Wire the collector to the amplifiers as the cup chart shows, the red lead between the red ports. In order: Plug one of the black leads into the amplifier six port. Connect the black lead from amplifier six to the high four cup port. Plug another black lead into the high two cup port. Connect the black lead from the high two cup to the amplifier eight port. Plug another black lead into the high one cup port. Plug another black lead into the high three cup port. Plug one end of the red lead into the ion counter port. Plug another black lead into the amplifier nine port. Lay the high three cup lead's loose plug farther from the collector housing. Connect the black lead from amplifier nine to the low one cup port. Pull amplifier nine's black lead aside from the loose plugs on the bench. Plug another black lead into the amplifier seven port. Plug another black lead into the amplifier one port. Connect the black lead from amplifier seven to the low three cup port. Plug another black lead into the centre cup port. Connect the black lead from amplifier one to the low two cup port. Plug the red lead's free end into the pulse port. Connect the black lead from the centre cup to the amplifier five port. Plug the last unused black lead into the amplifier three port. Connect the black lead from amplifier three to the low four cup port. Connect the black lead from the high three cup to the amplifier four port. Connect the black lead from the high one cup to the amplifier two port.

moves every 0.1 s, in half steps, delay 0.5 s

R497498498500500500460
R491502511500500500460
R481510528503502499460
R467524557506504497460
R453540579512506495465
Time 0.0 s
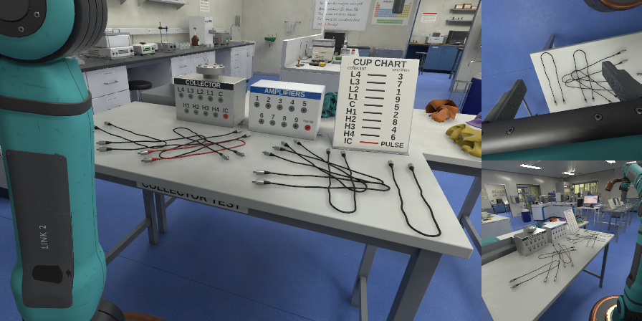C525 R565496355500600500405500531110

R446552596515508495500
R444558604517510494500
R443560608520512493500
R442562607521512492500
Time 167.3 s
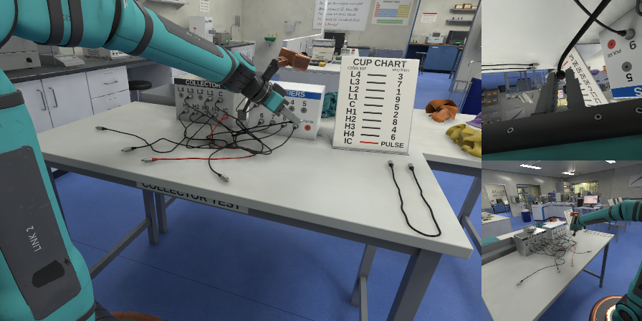C525 R540563455578559521473501596012

R375492570501458503500
R375494570501456503500
R375496570498456503500
R375496570498456503500
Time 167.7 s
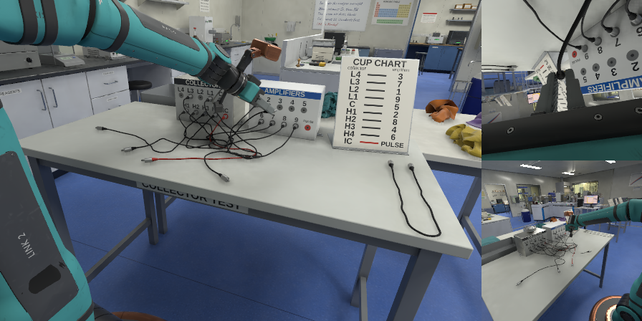C525 R518559467571560537453501588012

R373494569498458503500
R374494568501458503500
R374494565501460503500
R376494561501462503500
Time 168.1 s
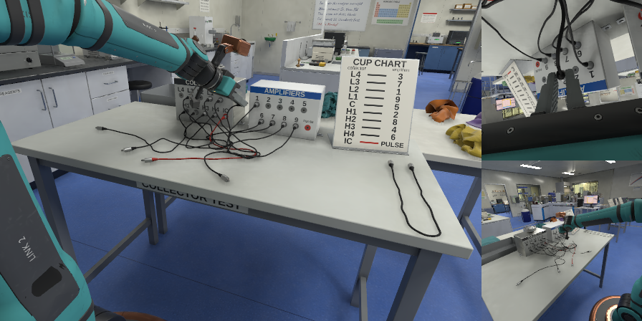C525 R500558478562560551436501577012

R383496557501466503500
R412504555501474503500
R448516557499480502500
R483532569499486502500
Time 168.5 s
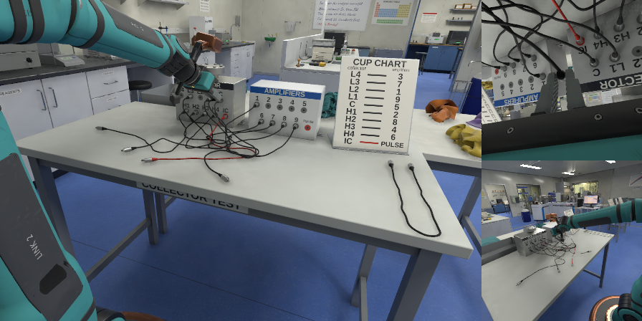C525 R476557491545561565417501556012

R508542577499490502500
R518540571
R519530555
R511514529
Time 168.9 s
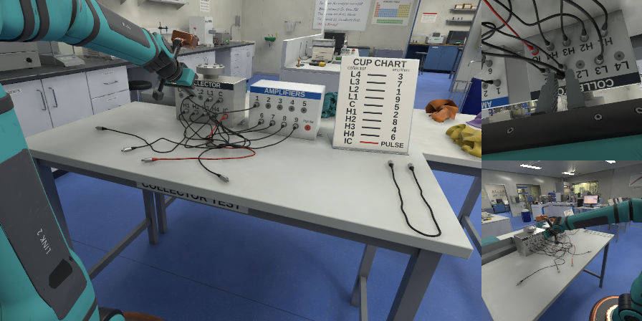C525 R459556500533562572409501541012

R505506512
hold
hold
hold
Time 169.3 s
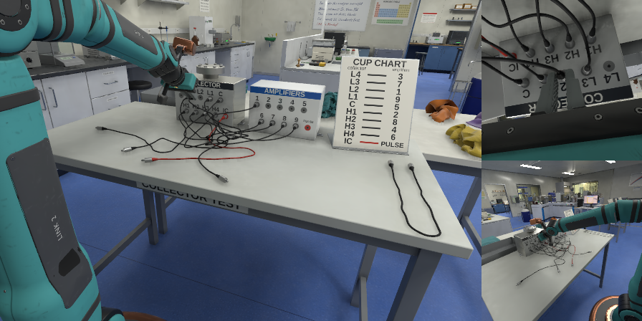C525 R458563513527563573406501535012

R504496505502498501500
R507494511
R509494519503498499500
R510494522
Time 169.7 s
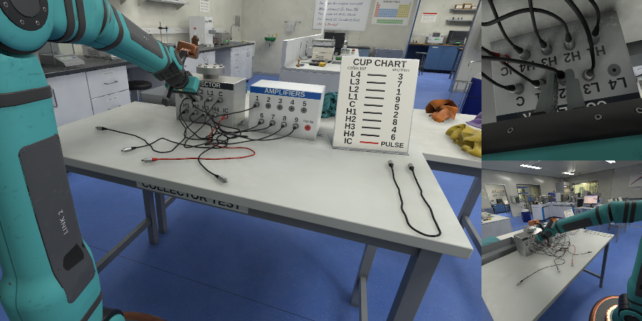C525 R459565517527562573406500534012

R508496521503500499500
R508496518
R507496516
R507496516
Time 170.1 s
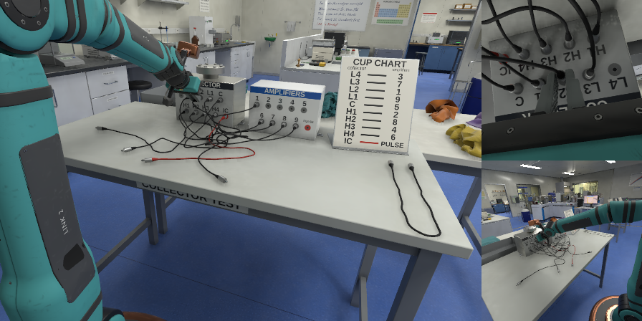C525 R460565518526562574406500534012

hold
hold
R501498503
R500498500500500500500
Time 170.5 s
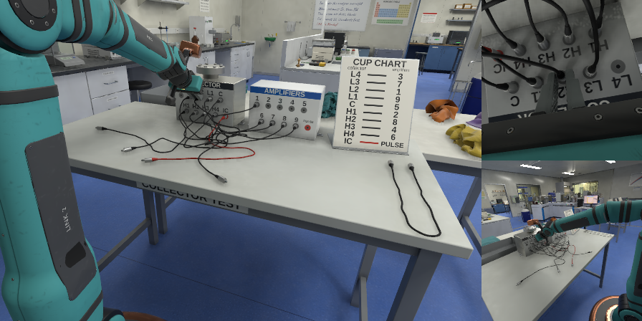C525 R461565521526562574406500533012

hold
R501498498
hold
hold
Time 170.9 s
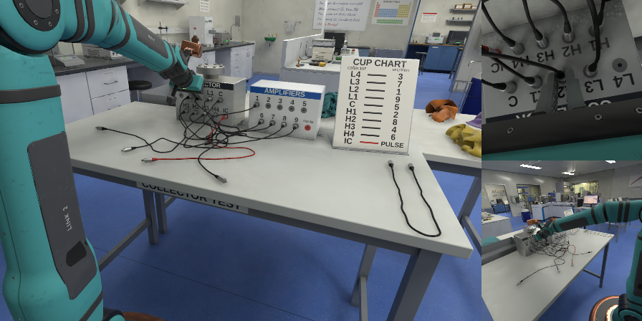C525 R462565522526562574406500533012

R500498500500500500510
hold
hold
hold
R495486488500496500500
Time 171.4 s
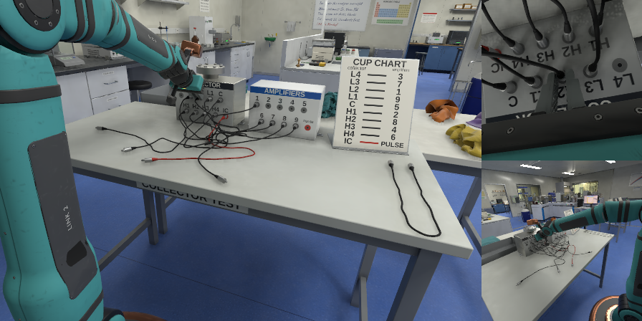C525 R462565522526562574406500533012

R490470473500488500500
R485460459500480500500
R482458448497470501500
R480464444497464501500
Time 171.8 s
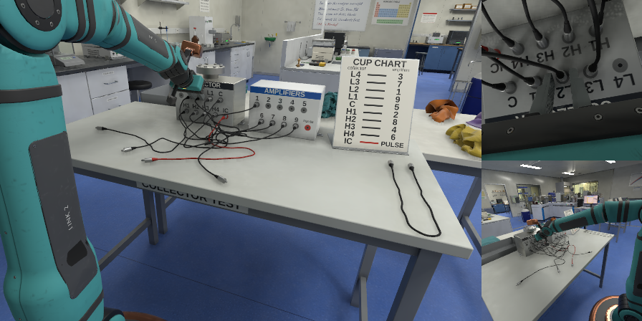C525 R462565523526562574406500533022

R481466442496458502504
R480476435496452500500
R480484428496448500500
R479496421496442500500
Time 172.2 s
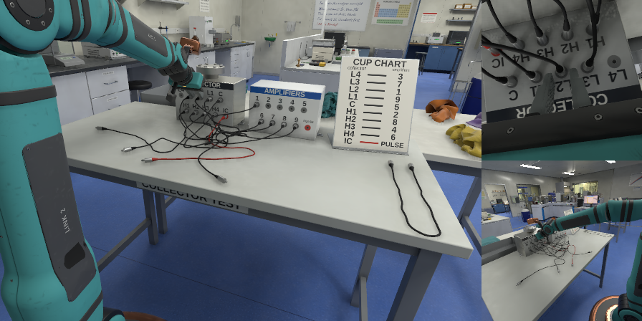C525 R460561519522562575404500528022

R479504413497436501500
R481510410497432501500
R482514408497430501500
R482518408497428501500
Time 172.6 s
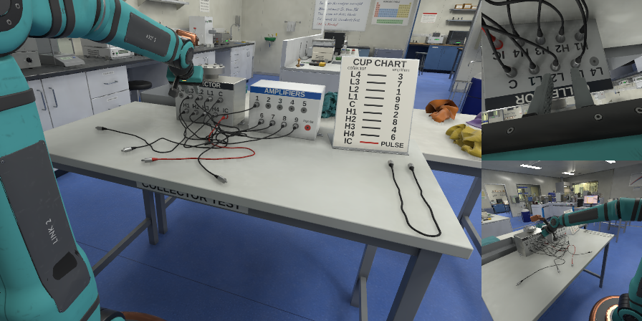C525 R457556509504564577400500505026

R484520409497428501500
R485518408497428501500
R486518406499428502500
R488518402499428502500
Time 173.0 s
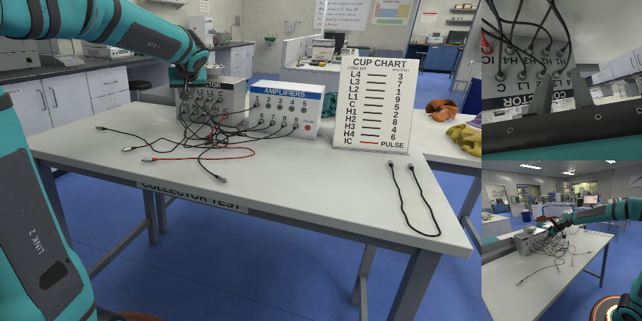C525 R454557495477566572405501469026

R489520401500428504500
R490520399500428504500
R491520397499428506500
R489526396497428505500
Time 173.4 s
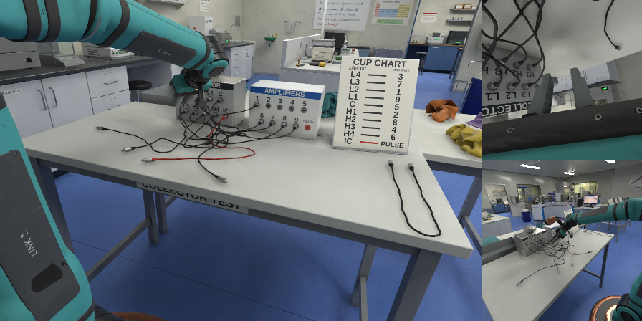C525 R451560480450566556426501433026

R488534393496428507500
R485546403496432507500
R484558416496436507500
R484562440494448506500
